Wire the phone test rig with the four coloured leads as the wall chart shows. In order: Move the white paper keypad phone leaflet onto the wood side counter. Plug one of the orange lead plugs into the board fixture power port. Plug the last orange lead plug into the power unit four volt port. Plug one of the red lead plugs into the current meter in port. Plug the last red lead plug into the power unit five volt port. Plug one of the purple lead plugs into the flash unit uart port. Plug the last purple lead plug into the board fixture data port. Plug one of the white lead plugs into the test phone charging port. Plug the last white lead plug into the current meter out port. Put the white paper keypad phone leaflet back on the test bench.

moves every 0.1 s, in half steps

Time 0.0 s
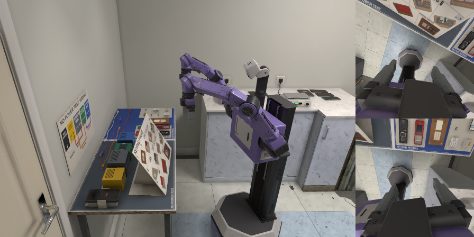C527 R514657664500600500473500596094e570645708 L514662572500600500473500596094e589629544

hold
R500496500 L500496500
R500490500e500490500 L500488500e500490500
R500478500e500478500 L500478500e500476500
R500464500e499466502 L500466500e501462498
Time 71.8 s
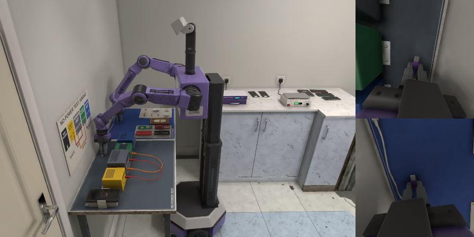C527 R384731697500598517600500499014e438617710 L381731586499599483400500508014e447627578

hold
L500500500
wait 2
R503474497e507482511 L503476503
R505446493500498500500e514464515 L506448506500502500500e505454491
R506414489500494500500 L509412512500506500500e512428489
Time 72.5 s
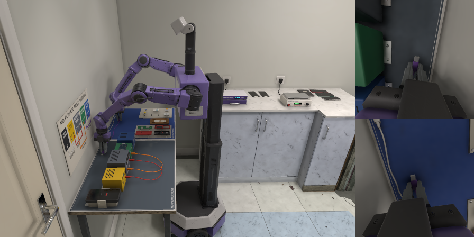C527 R384727696500599517600500499014e439614712 L381728586499599483400500508014e448624577

R509394486500488500500 L512392515500510500500e518416490
R508380484500482500500 L513380517500514500500e527410490
R508376482500476500500 L514376515501518498500e531412490
R510378478501472498500 L516376514501524498500e537416485
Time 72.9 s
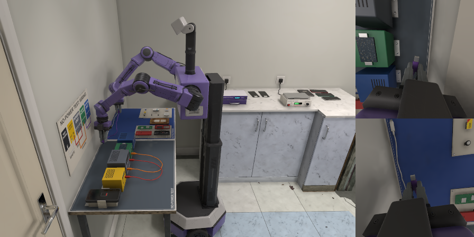C527 R385707693497599517600501509014e445601715 L383708589497599483401499516014e452608575

R514380473501466498500 L520380509499528497500e541420478
R524396455501456498500 L532396492498536499500
R536416439501448498500 L548416472498542499500
R549448420501440498500 L561446452501550498500
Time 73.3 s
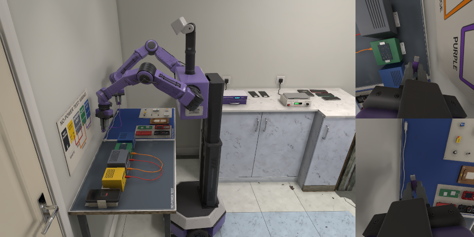C527 R388690688494599516596501529014e453591717 L387690589494598483406499533014e460593570

R555472409500436500500e517478495 L570472440501552498500
R556490405500434500500e507488492 L572490432501554498500
R556496405500434500500e502494488 L573498430501554498500
R558498406500436500500e500496483 L575500431501554498500
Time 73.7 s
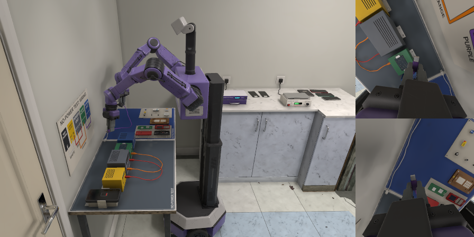C527 R399685670488598513574500568014e455588716 L401685577488598487424499565014e471585555

R559498404498436499500e496498482 L575500431499554497500
R559498404498436499500e493500478 L575498431499554497500
R559498404500434500500e492502474 L576498429498554499500
R561498405500434500500e489506471 L576498429500554500500
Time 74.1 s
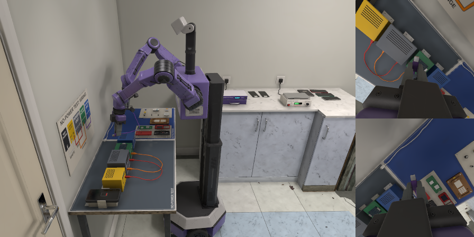C527 R409685653484598507541500591014e454587711 L414684565485598491449500586014e485584538

R558498406500436500500e487508470 L575500431501552498500
R556498412499440497500 L571500436499550497500
R549498420498446499500 L564500444499544497500e588544425
R541498438498456499500 L549500456498536499500
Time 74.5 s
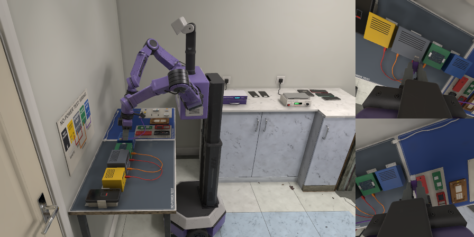C527 R419684637482598501505500600014e452589706 L426684553483598497478499598014e502589522

R528498455500468500500 L536500468498526499500
R517500476500482500500 L522500480499514497500
L510500491499506497500
hold
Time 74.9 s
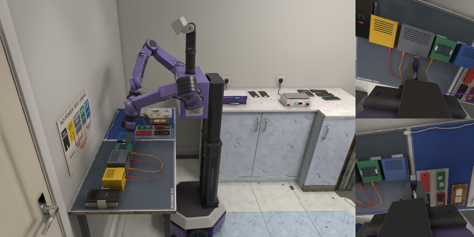C527 R423684631482598498490500599014e451589703 L431684549483598498490500599014e509594517

hold
R500500500
B499500499
B490500494
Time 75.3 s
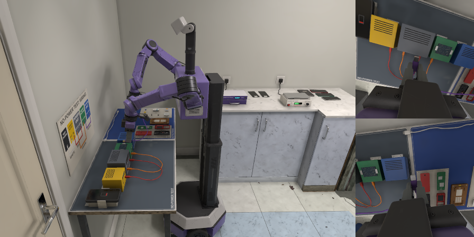C527 R423684631482598498490500600014e451589703 L431684549483599498490500600014e509594517

B475500485
B462501476
L513494506 B457501473
L511494506 B462501477
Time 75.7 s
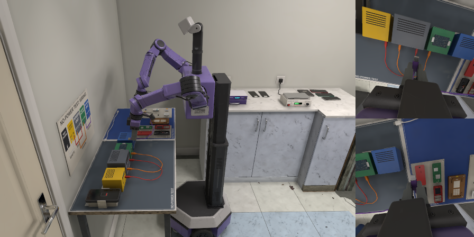C527 R437684638482598499496500600014e469589709 L440684556483599499496500600014e515594520

B476500486
L489506494
hold
hold
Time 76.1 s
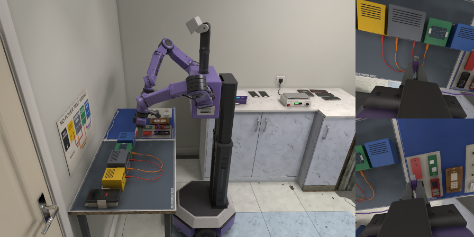C527 R444684641482598500499500600014e477589711 L445684559482598500499500600014e519594521

hold
hold
hold
hold
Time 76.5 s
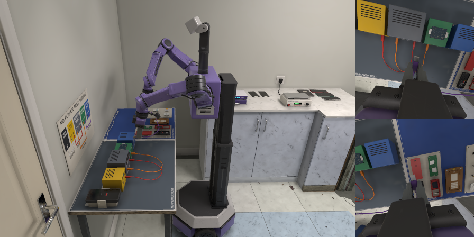C527 R443684641482598500499500600014e477589711 L444684559483598500498500600014e519594521

hold
hold
hold
hold
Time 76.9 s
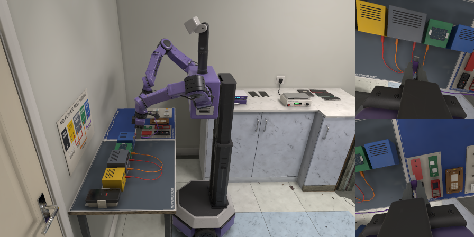C527 R442685641482598500499500600014e477589711 L443684558483599500498500600014e519594521

hold
hold
hold
R498516480 L498516518
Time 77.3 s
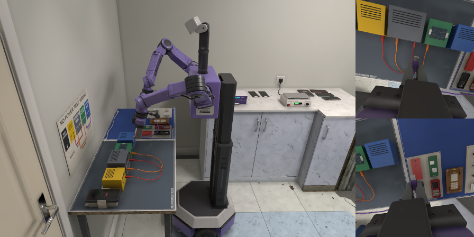C527 R443684641482598500499500600014e477589711 L444684559483599500498500600014e519594521

R501530460 L499530540
R500546439 L497546563499500502500
R500556428499500502500e476534424 L496556573e427490538
R498562421e475542419 L495562581e420494546
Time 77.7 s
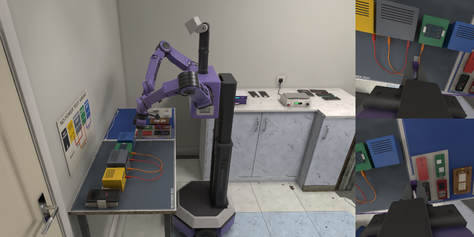C527 R442691632482598500499499600014e473593700 L443691567483598499498501600014e509591526

R500564420e480548419 L497564582e416498553
R501568424e483550420 L498568580503502503500e416502560
R502574433e486554425 L499574570e416512560
R499586453497500503500e488558438 L501586551e420526553
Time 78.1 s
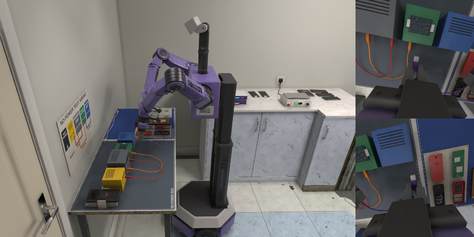C527 R442702620482598500499499600014e470602686 L443702580482598499498501600014e494591537

R499594472e487558453 L500594530e428538543
R496592488e488556466 L497592514e438546531
R493580495e490552475 L492580504e449546525
R481554500500500500500 L483554500e465536515
